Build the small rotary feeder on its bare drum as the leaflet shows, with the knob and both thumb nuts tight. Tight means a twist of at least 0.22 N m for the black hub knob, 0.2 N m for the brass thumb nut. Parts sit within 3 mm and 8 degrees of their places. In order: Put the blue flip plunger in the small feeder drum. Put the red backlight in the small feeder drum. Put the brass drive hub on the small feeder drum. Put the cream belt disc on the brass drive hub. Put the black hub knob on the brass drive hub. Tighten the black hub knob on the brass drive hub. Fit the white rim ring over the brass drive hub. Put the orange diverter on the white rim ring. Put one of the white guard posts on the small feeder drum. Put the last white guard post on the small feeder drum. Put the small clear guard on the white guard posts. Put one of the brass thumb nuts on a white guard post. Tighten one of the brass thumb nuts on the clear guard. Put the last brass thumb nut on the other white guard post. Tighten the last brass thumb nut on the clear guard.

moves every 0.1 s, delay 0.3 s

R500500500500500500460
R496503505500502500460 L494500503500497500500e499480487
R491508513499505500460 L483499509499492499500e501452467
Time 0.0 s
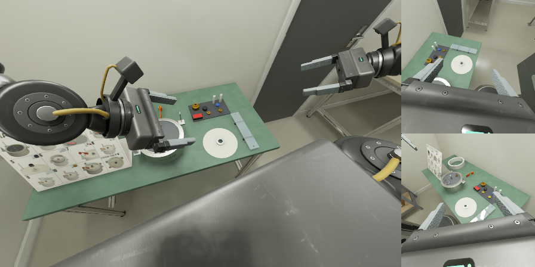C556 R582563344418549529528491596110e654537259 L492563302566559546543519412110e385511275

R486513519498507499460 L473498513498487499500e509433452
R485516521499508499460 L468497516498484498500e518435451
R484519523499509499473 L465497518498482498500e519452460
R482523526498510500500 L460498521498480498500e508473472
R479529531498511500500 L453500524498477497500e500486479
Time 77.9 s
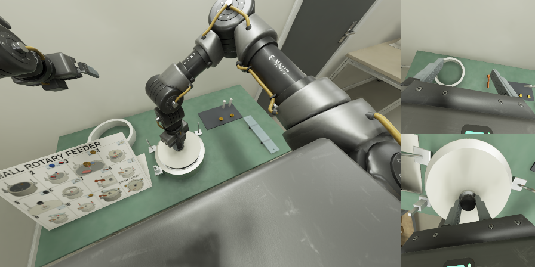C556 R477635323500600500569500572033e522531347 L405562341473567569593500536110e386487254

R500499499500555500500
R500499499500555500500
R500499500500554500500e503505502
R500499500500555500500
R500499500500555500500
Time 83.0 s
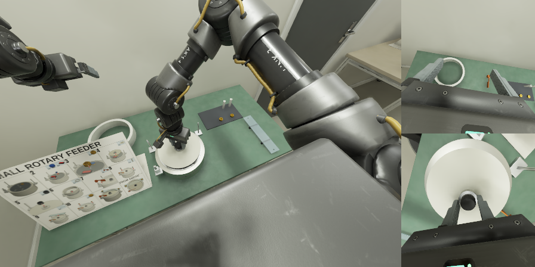C556 R477635323500600501402500522041e516522342 L405562341473567569593500536110e386487254

R500499500500467500500
hold
hold
R500500500500500500460
hold
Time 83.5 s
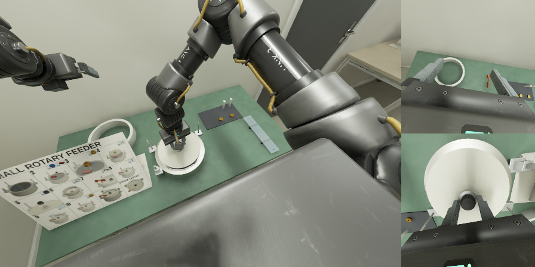C556 R477635323500600500416500446041e516521342 L405562341473567569593500536110e386487254

hold
hold
hold
hold
hold
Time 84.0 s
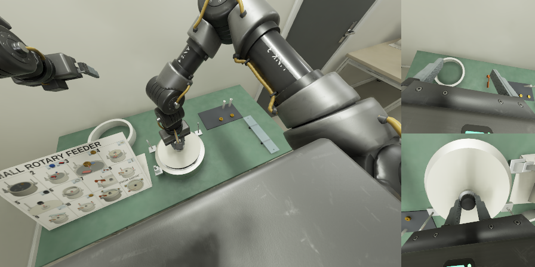C556 R477635323500600501416500446032e516521342 L405562341473567569593500536110e386487254

hold
R500501499
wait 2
R500501499500522500500
R500501499499545500500e504505504
R500501499499554500500
R500501499500555500500
R500501499500555500500
R500501499499555500500
R500501499499555500500
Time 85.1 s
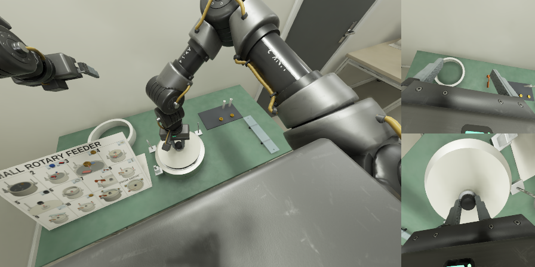C556 R477635323500600501400500503032e517522343 L405562341473567569593500536110e386487254

R500501499500556500500e503510504
R500501499500555500500
R500501499499555500500
R500501499500556500500e504509504
R500501499500556500500
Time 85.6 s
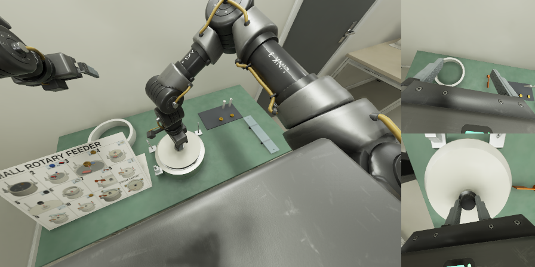C556 R477635323500600500448500585032e520528345 L405562341473567569593500536110e386487254

R500501499500556501500
R500501500500555501500e505508504
R500501500500555500500
R500501500500556500500
R500501500500555500500
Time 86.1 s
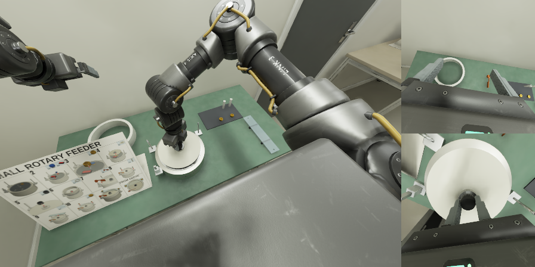C556 R477635323500600500544500590032e522532348 L405562341473567569593500536110e386487254

R500501500500555500500e502509502
R500501500500555501500
R500501500500555501500
R500501500500555500500e501508501
R500501500500556500500
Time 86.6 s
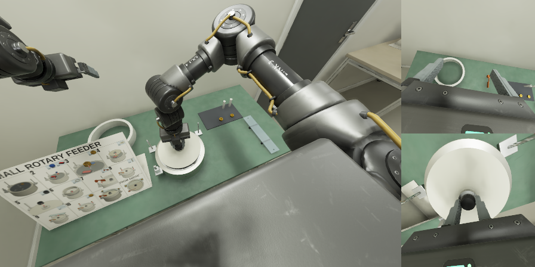C556 R477635323500600500598500521032e523537349 L405562341473567569593500536110e386487254

R500501500500555500500
R500501500500555500500e500505500
R500501500500555500500e497496498
R500501500500556500500
R500501500500556500500e500504500
